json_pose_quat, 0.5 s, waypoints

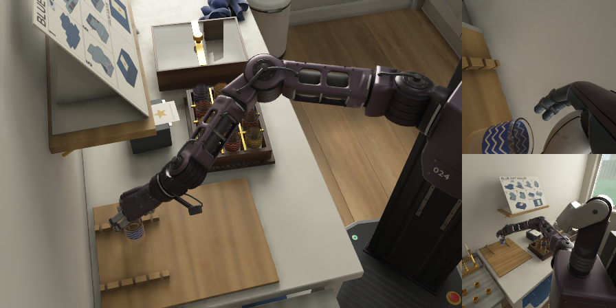R 568 -545 97, 8 -43 -90, 94 -26 21, 62, tips 12 2 104, 20 77 106, 5 76 105, -8 34 55, -18 33 50. Base. Camera 900 -5 1102, -49 -37 -79, -61 79 0
{"arm": {"position": [0.568, -0.545, 0.097], "rotation": [0.202, 0.787, 0.576, -0.094], "gripper": 0.062, "thumb": [0.012, 0.002, 0.104], "index": [0.020, 0.077, 0.106], "middle": [0.005, 0.076, 0.105], "ring": [-0.008, 0.034, 0.055], "little": [-0.018, 0.033, 0.050]}, "base": [0.000, 0.000, 0.000]}

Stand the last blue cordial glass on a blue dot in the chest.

{"arm": {"position": [0.570, -0.545, 0.077], "rotation": [0.197, 0.787, 0.577, -0.094], "gripper": 0.038, "thumb": [0.012, 0.015, 0.104], "index": [0.020, 0.065, 0.106], "middle": [0.005, 0.063, 0.105]}}
